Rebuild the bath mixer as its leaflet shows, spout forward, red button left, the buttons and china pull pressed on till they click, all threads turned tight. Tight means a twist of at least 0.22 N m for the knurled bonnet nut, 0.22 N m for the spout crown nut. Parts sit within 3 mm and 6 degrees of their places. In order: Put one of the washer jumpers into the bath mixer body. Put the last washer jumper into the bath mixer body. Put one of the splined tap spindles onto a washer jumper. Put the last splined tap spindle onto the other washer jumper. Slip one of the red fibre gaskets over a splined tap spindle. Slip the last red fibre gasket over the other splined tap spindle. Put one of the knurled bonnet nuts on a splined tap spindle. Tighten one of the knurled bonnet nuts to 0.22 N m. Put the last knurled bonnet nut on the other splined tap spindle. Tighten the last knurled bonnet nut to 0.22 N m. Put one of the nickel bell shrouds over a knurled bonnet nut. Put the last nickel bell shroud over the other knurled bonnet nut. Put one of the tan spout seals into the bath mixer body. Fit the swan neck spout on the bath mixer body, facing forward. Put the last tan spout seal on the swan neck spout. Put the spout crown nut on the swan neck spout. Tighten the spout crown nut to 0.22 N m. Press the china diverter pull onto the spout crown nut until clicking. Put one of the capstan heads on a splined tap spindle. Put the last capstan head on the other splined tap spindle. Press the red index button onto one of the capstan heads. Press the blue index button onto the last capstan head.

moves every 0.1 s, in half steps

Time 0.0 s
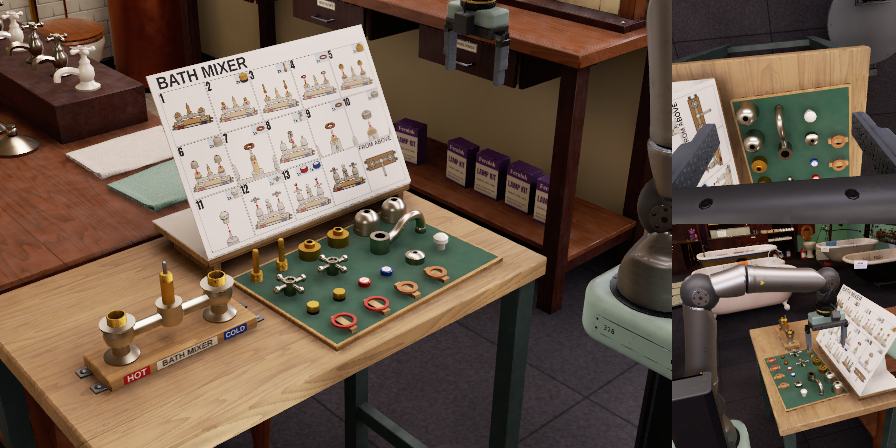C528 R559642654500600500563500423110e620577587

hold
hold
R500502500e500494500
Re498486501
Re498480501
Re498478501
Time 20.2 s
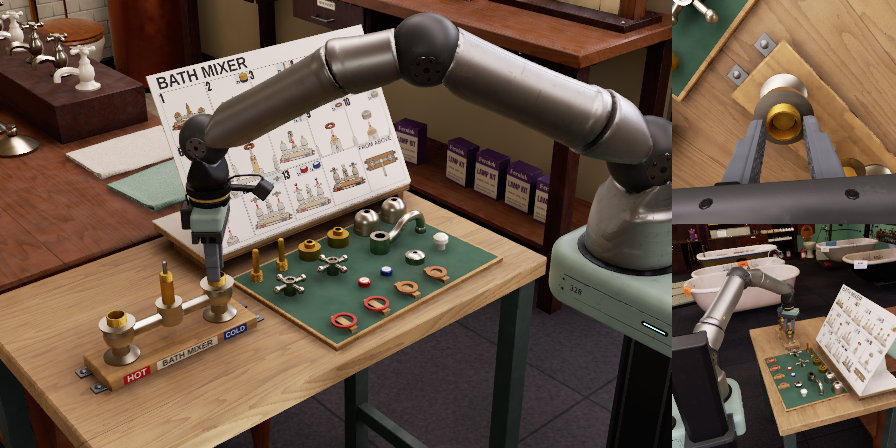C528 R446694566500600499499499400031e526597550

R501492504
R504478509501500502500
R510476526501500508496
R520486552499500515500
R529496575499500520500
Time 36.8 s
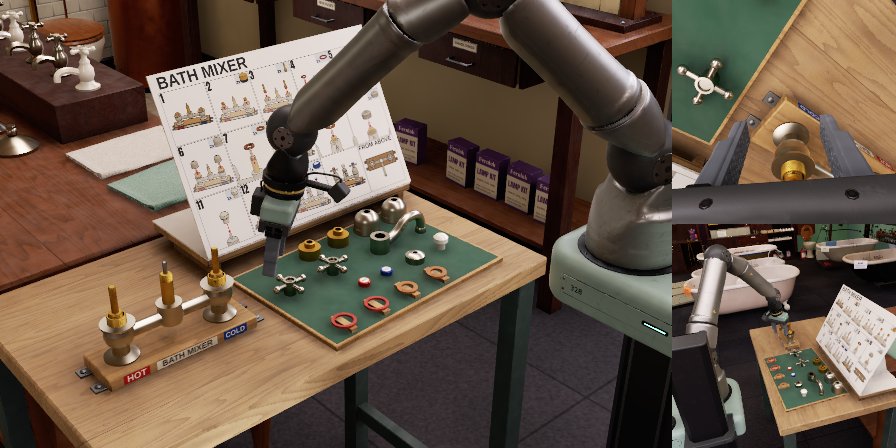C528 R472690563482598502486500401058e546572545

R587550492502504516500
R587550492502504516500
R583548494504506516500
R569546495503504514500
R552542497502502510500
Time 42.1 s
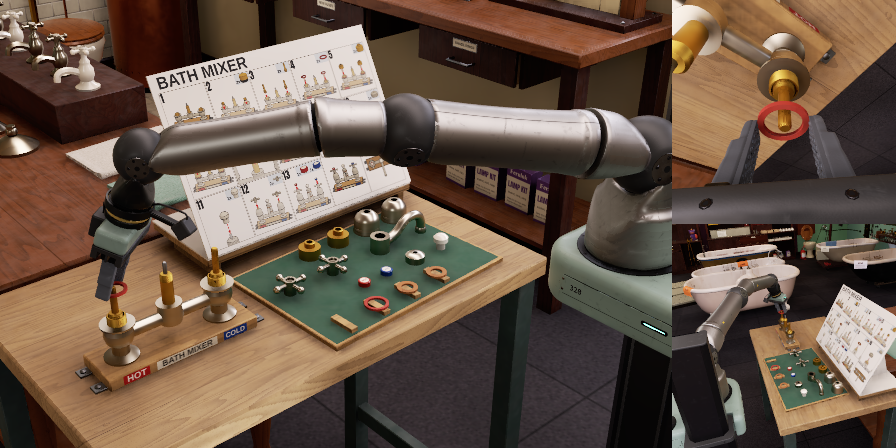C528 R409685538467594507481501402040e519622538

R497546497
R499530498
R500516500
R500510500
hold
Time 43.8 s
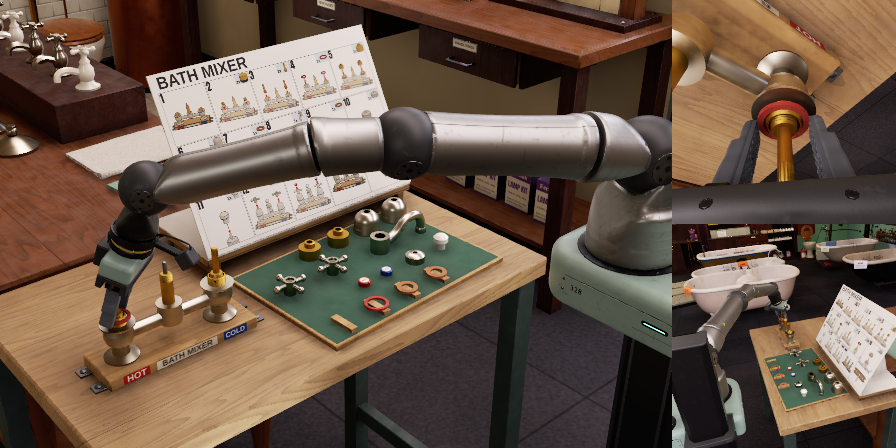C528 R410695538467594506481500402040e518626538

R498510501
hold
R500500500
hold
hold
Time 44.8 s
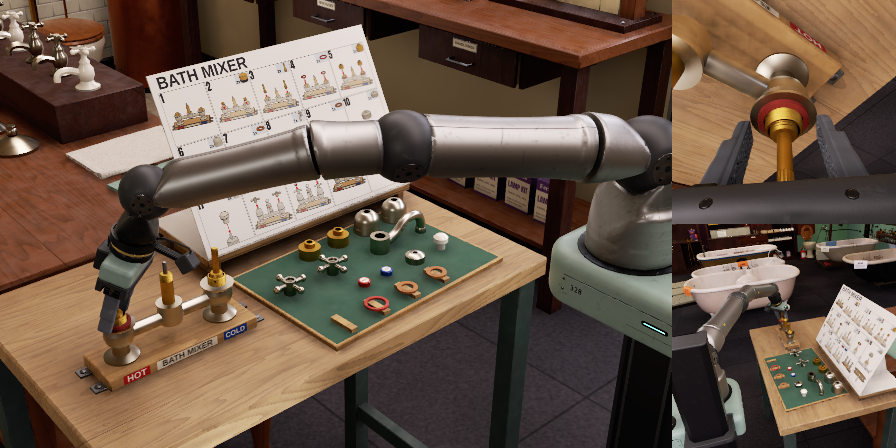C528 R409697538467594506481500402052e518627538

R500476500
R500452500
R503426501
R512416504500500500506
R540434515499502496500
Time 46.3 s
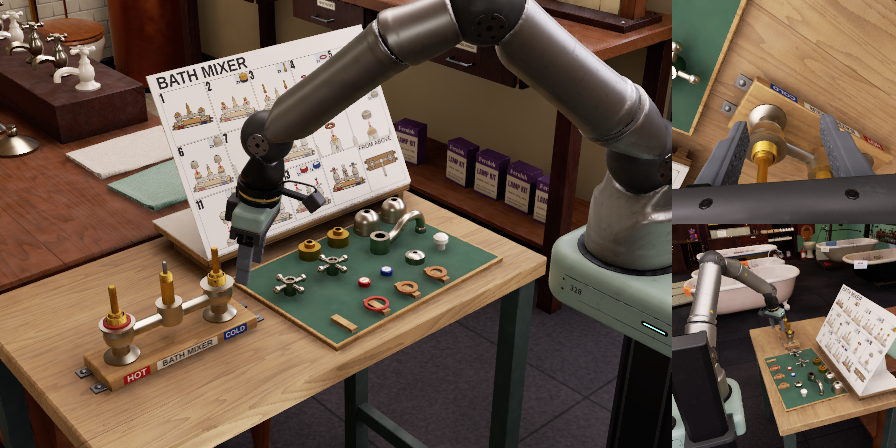C528 R463688556483599504477500403058e543578534

R595532536498504490500
R595532534498504490500e518476514
R595532534498502490500e517478515
R594532532498502490500
R595534534498502490500
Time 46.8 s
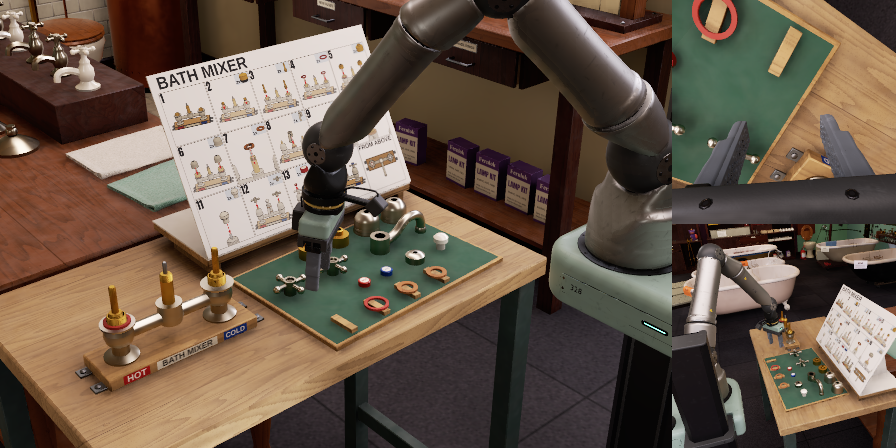C528 R490697565492600502475500403058e548571540

R595534534498502490500
R592532533496502491500
R577532528496502491500
R560532522499502492500
R535530512
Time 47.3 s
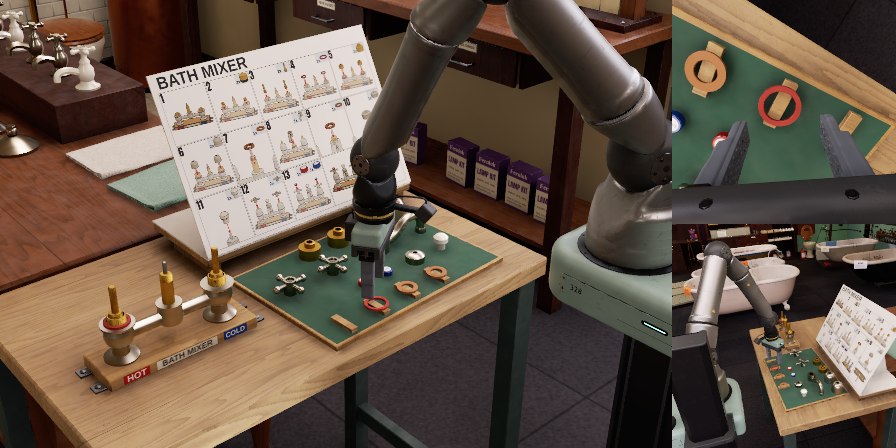C528 R511706573500600500473500404058e549569548

R512524504
R503516501
R499510498
R500504500
hold
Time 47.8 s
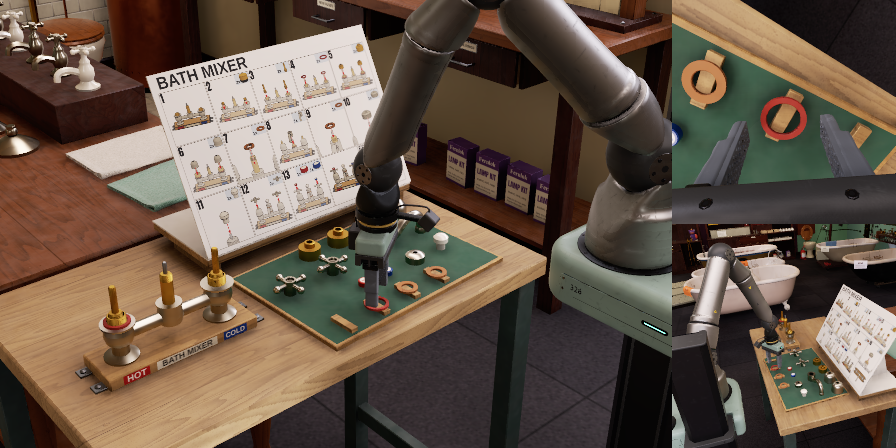C528 R511709573500600500473500404058e546571550

R500500500
hold
R500502500
R500510500
R500520500
R498524501
R500520500
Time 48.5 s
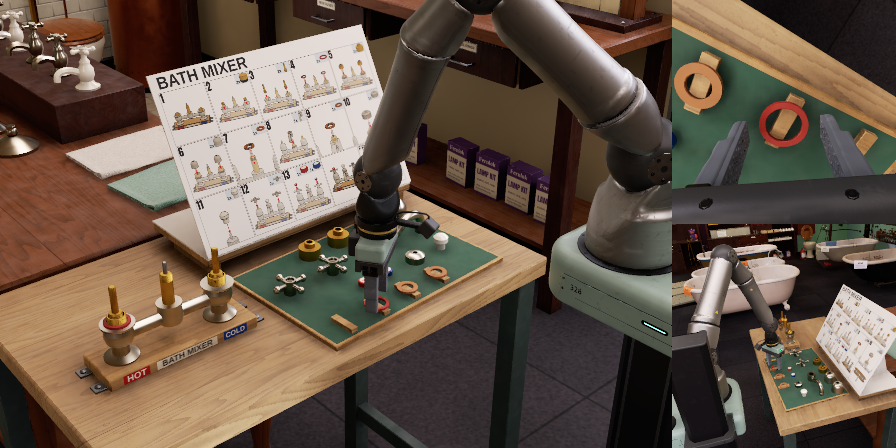C528 R511713573500600500473500404058e544573551

R501512502
R500504500
hold
R499500498500500500460
R500500500500500500460
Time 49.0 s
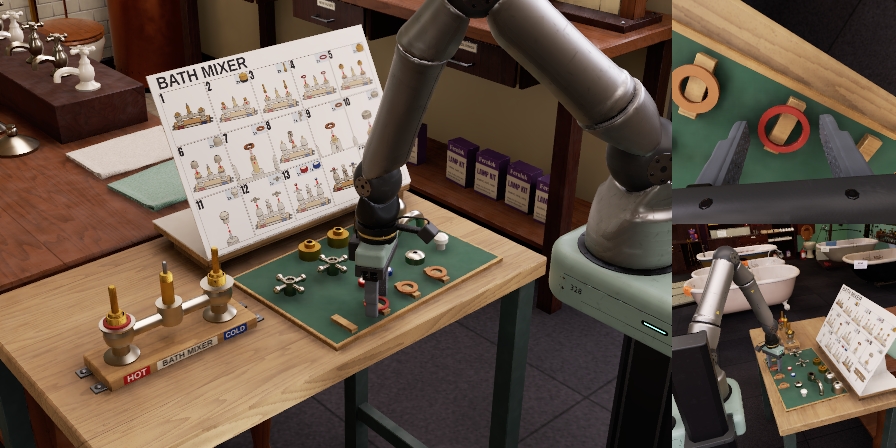C528 R511715573500600500473500404044e543574552

R500500500500500500460
R500500500498500501490
R500500500498500501490
R501500502500500500490
hold
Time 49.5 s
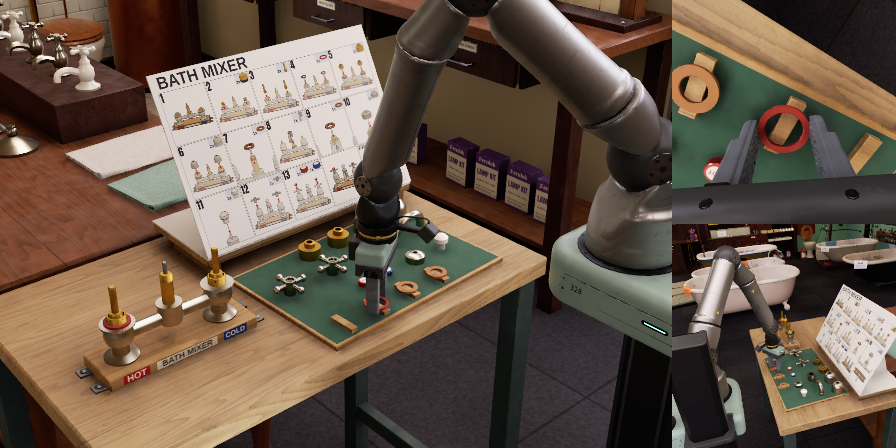C528 R511715573500600500473500404041e543574552

R500500500
hold
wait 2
R496480500
R489460498
R464448495
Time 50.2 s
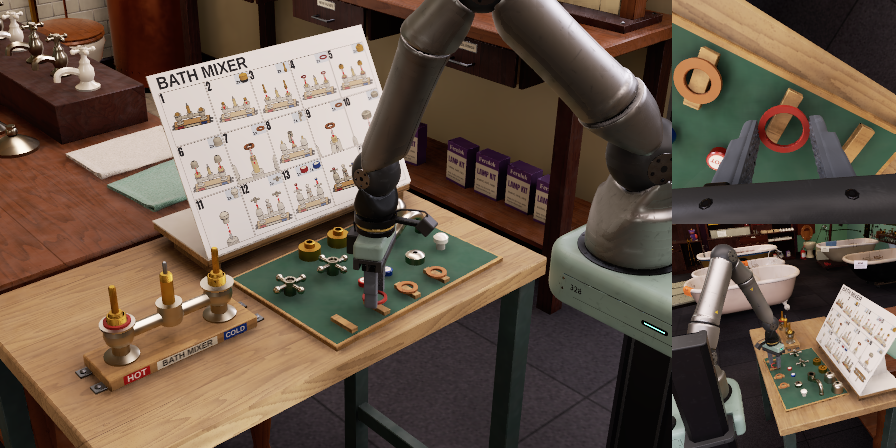C528 R510710573500600500473500404041e545571550

R437446492
R421446490
R417448489e497510469
R413450491
R412450489
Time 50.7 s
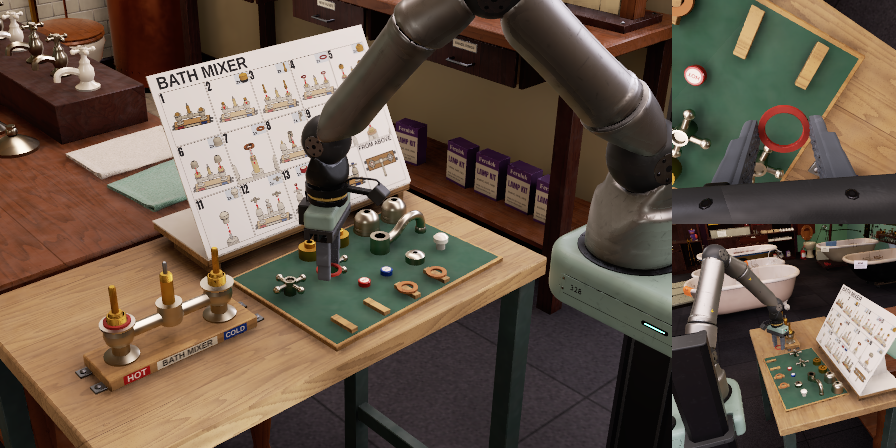C528 R489695571500600500473500404041e546572542

R413450491
R415448490
R414450488
R412452489
R410456490
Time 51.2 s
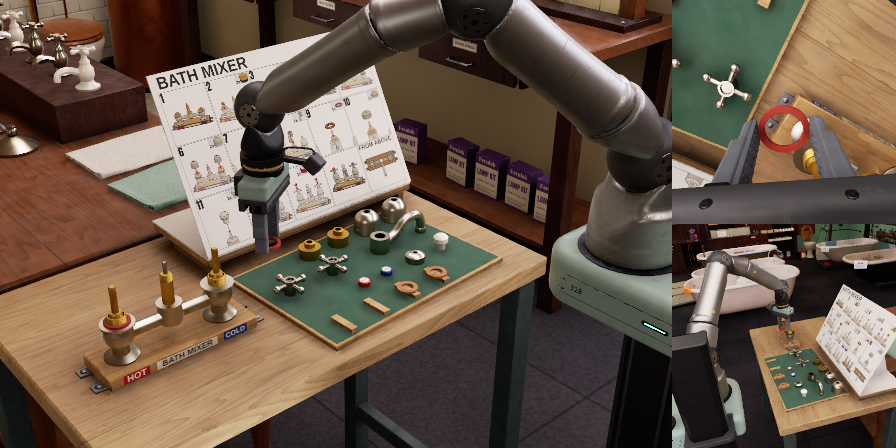C528 R465681568500600500473500404041e540579541

R410466490
R419504491
R435542493
R464560495
R489560498
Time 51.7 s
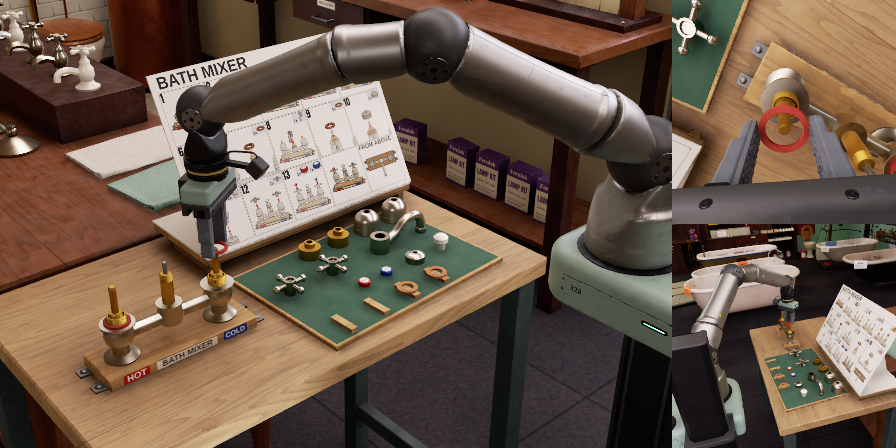C528 R446684566501600500473500404041e528595544

R500546500
R500530500
R500514500
R500508500
R501506502
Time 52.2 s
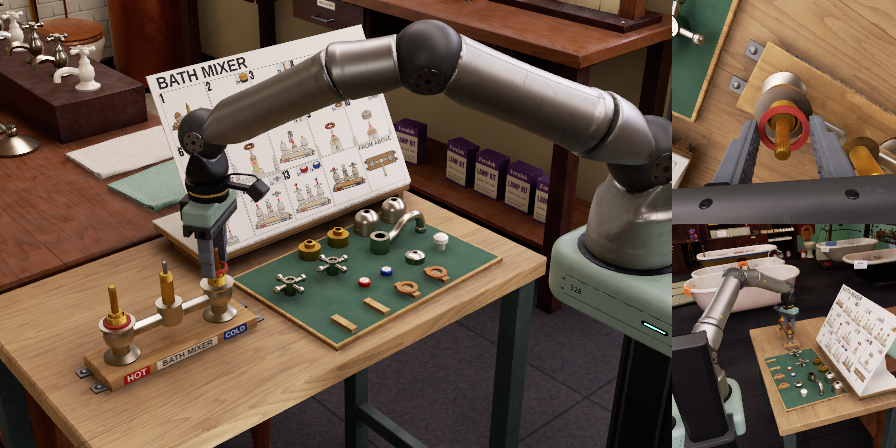C528 R446692566500600500473500404041e526598544

hold
R502500499
hold
R500500500
R500504500
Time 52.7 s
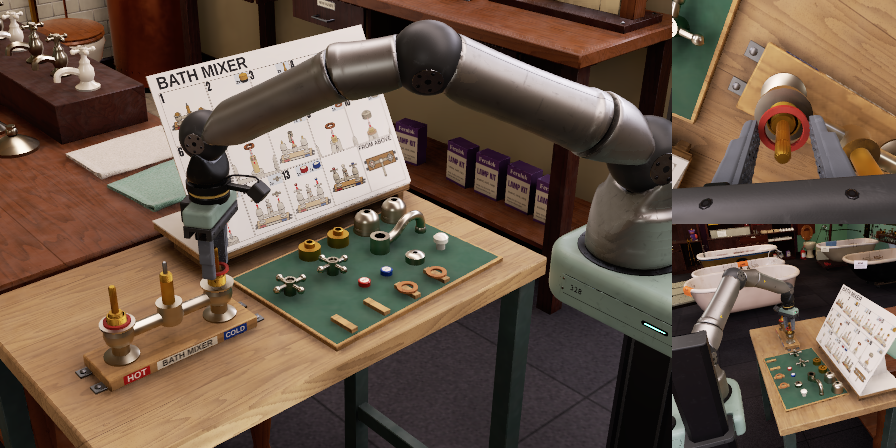C528 R446692566500600500473500404041e526598544

R500510500
R502512499
R502512499
R500510500
R498510501
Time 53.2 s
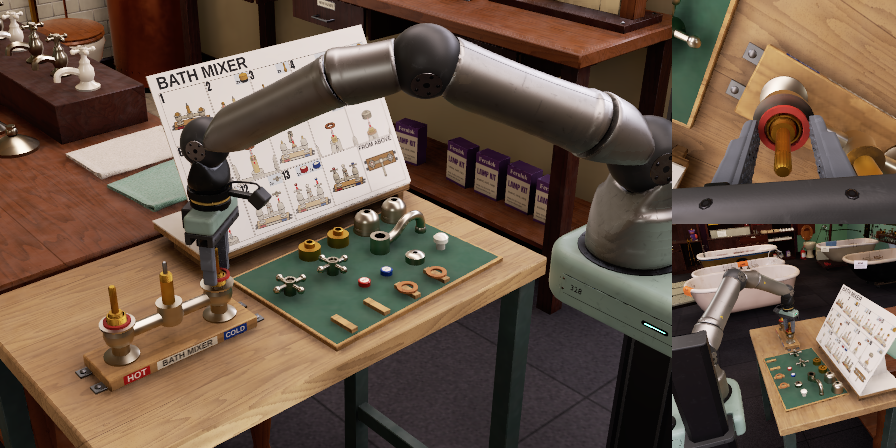C528 R446695566500600500473500404041e526599544

R500510500
R500510500
R500510500
hold
hold
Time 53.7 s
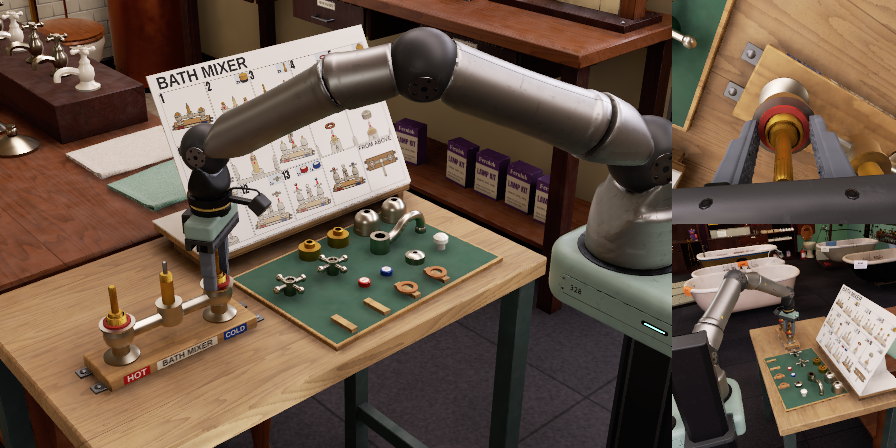C528 R446698566500600500473500404041e525601544

hold
R500500500500500500511
hold
hold
hold
R500492500
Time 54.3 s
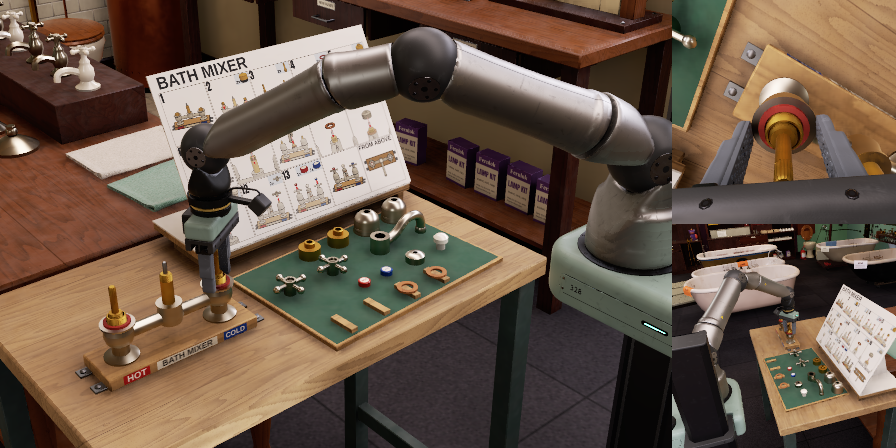C528 R446698566500600500473500404052e525601544

R500474500
R500450500
R500426500e517470494
R510422513501498502505
R525438537504496509500
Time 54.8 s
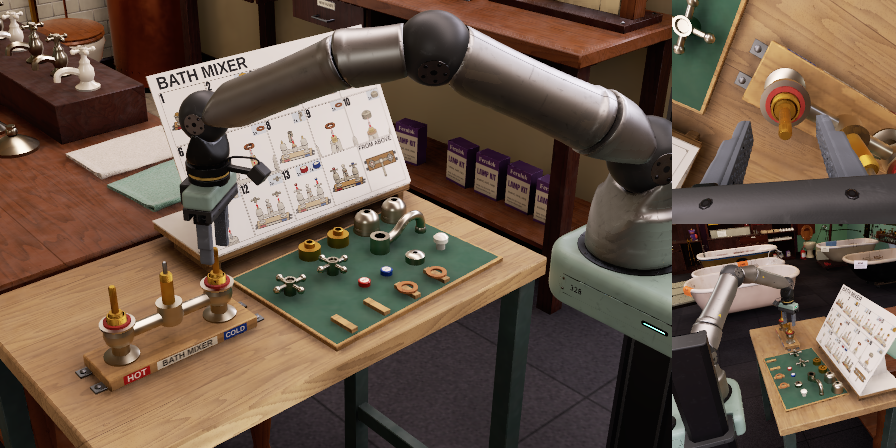C528 R447683567499600500473500404057e529593544

R538466560504494516500
R547498572505494518500
R549520577505494519500
R549532576505492519500
R549534576503492518500
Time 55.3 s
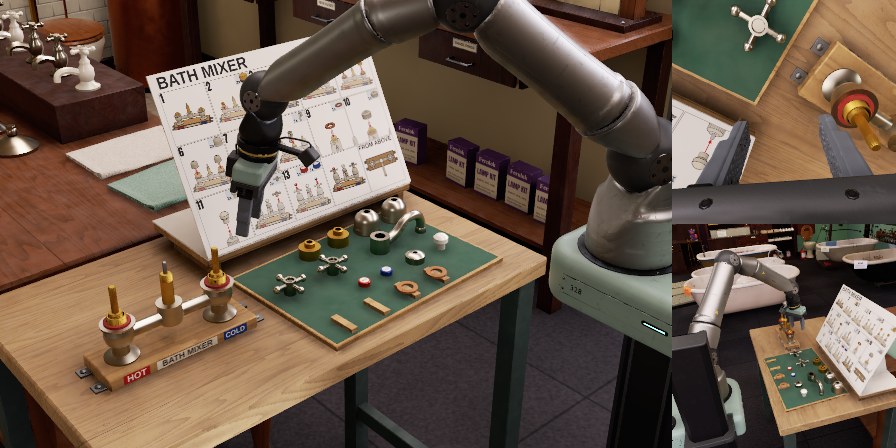C528 R459683586481598504479500402057e539577551

R549536576503494518500
R549536576503494520500
R550536573503492520500
R547536572503494518500
R543534567502494516500e532494605
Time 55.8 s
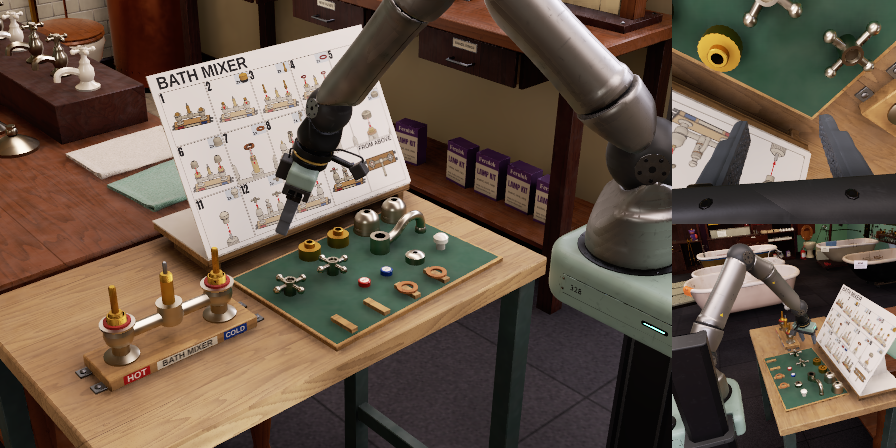C528 R473693607463593505486500401057e547571574

R540532559502494516500e537502612
R534532549501494513500
R525532537502496510500
R512526519
R504516505
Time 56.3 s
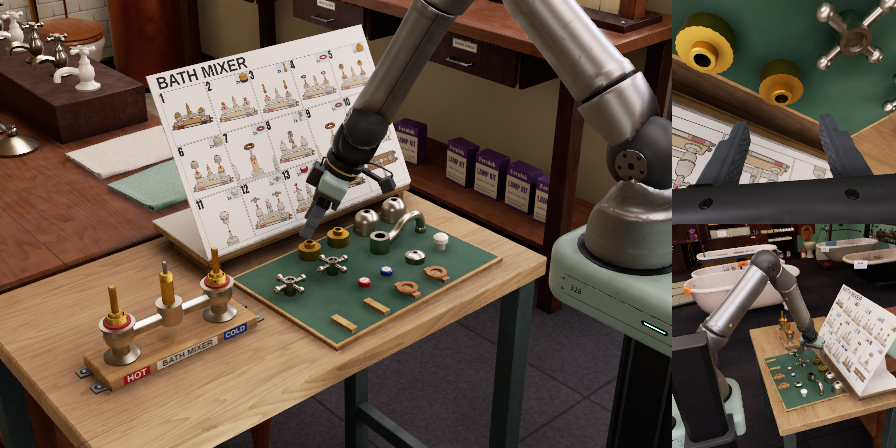C528 R481702619453588505489500401057e557575602

R499512496
R500510500
hold
hold
R500502500
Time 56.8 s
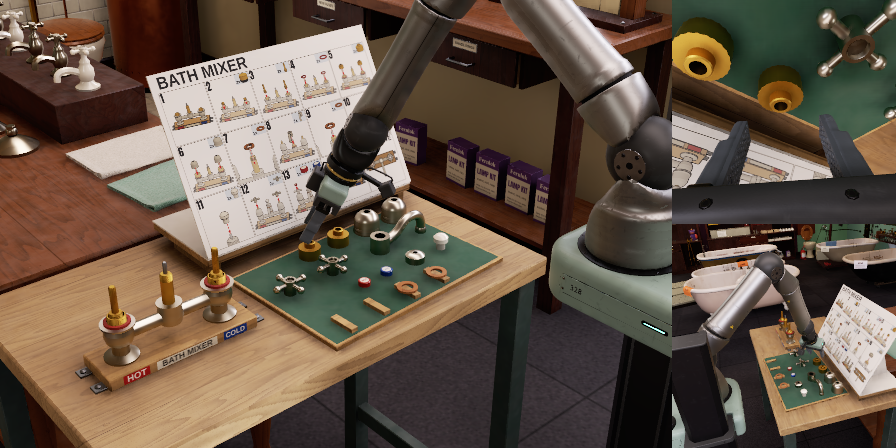C528 R481704618453588505490500401057e557576605

R499514503
R499526503
R501530502
R501528502
R498526501
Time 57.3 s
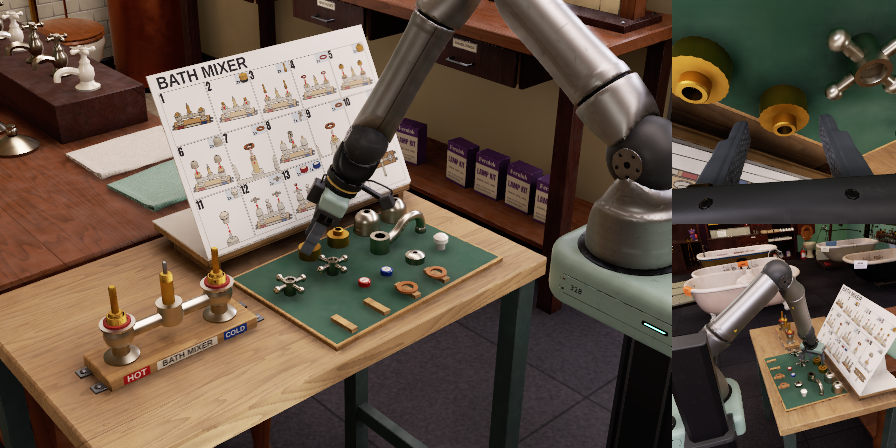C528 R481711619453588505490500401057e557582612

R497524499
R500514500
hold
hold
R500500500498500501460
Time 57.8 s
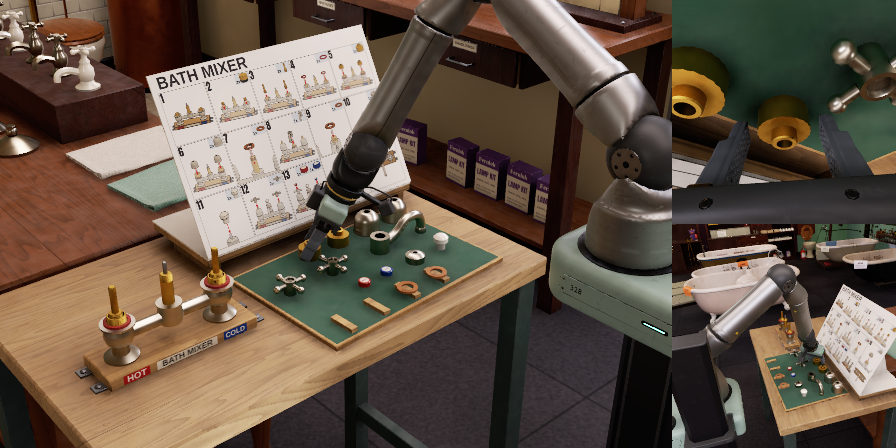C528 R481713619453588505490500401057e557585615

R500500500498500501460
R502500499500500500460
R500500500500498500490
R500500500500498500490
R500500500500500500490
hold
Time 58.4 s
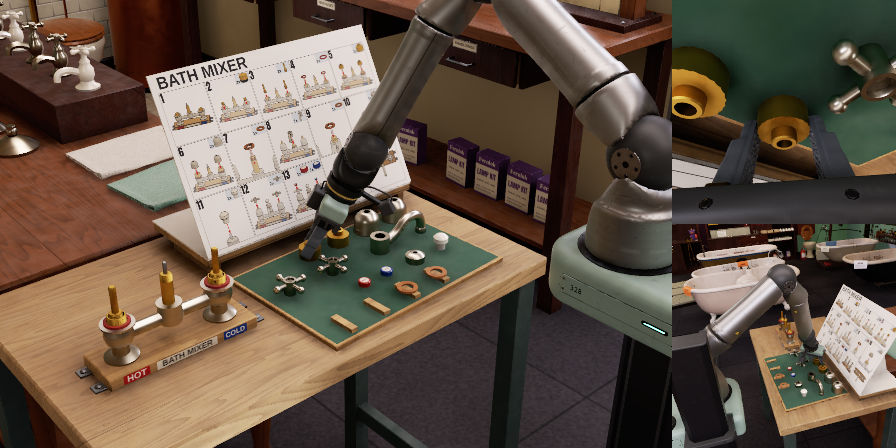C528 R481713619453588504490500400040e557585615

hold
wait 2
R497480497
R491460488500496500500
R473446468502488499500
R453440445502482499500
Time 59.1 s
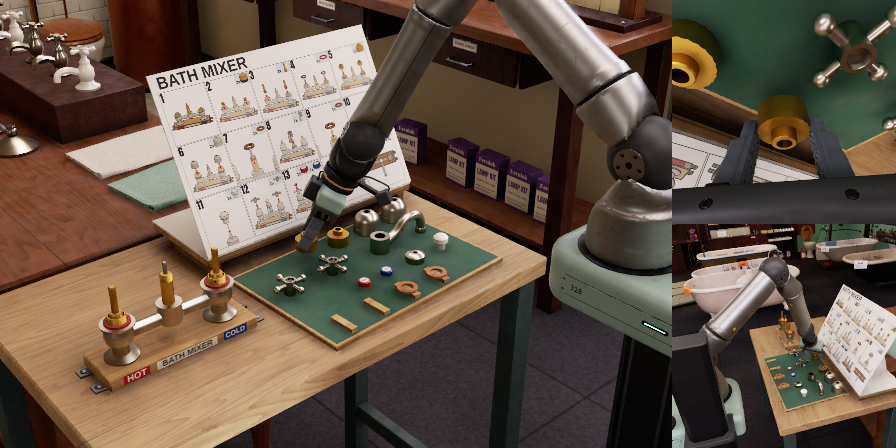C528 R478706615453588502495500400040e555579605

R441438431500478500500
R438442428500476500500
R438448429500474500500e474488411
R438448428500474500500e480494426
R438446428501476502500
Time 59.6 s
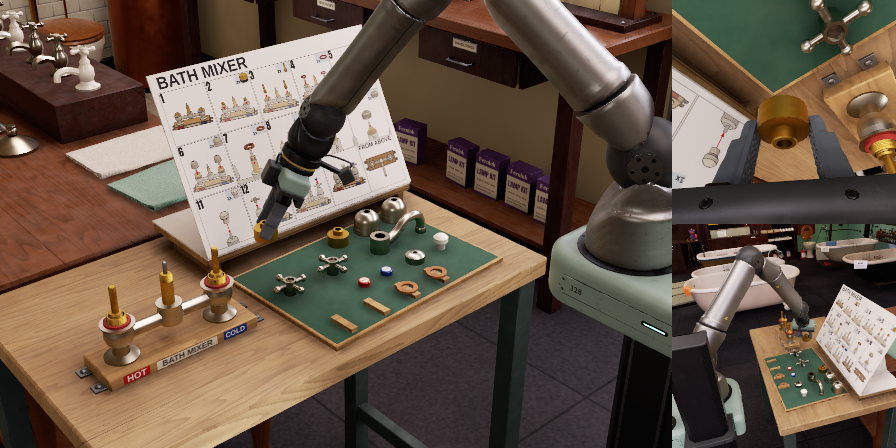C528 R461690595454588491518499402040e546573579

R438448429501476502500
R438448428500476500500
R437450426500474500500
R436458424500474500500
R434466423500474500500
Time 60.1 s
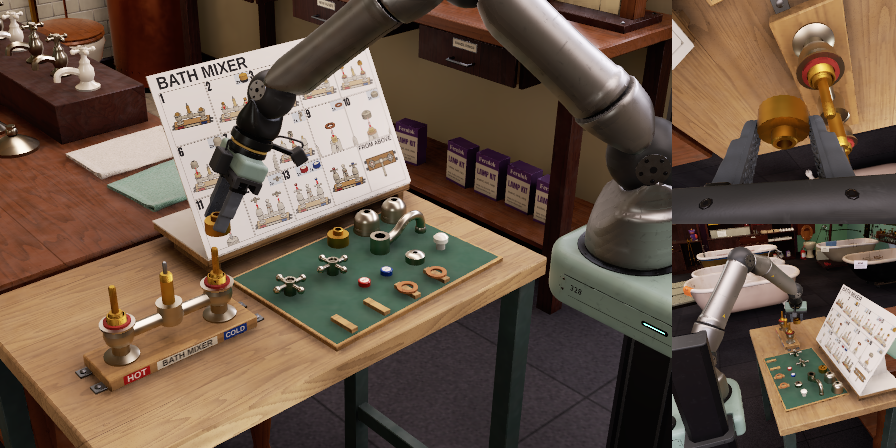C528 R443676575458588481541500409040e541575567

R432478419501472502500
R432486419499472503500
R430492418498472501500
R431498417500472500500
R431504415501472502500
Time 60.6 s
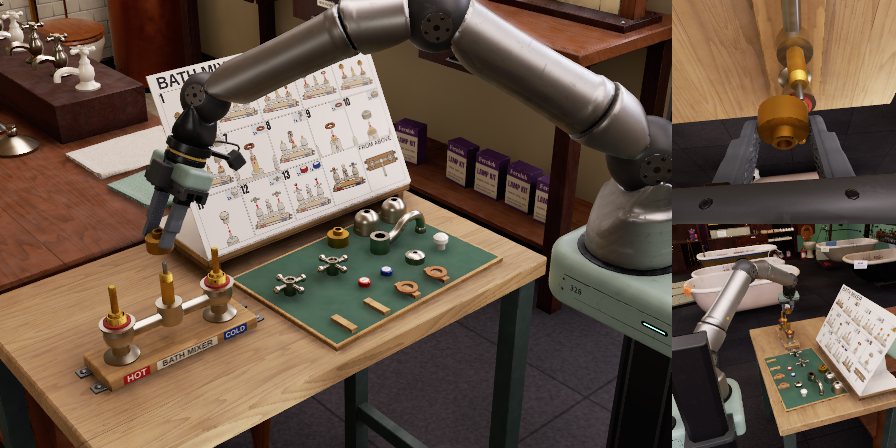C528 R424673552465589470565500424040e529591561

R431508422499472503500
R442518434498476501500
R457526450498484501500
R476524471499492503500
R492522490
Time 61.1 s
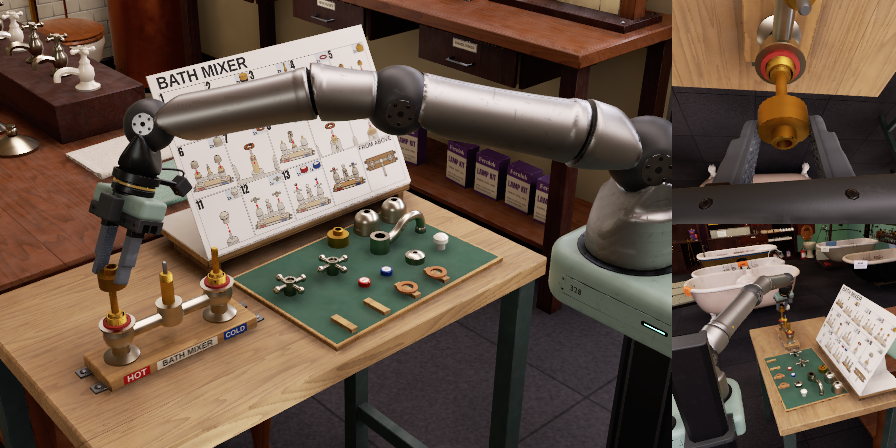C528 R410679537471589464578500437040e518619557

R498514501
R501510502
R500504500
hold
hold
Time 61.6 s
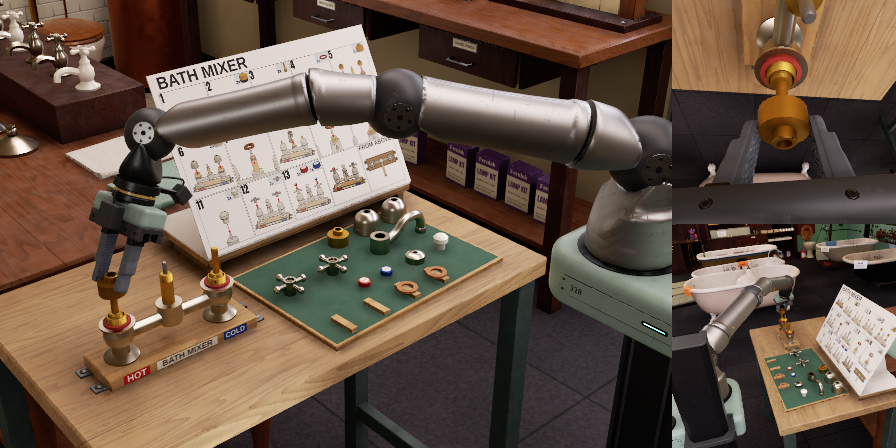C528 R410681536470588463578500437040e517619557

hold
R500502500
R500506500
R499510498
R499510498
R499510498
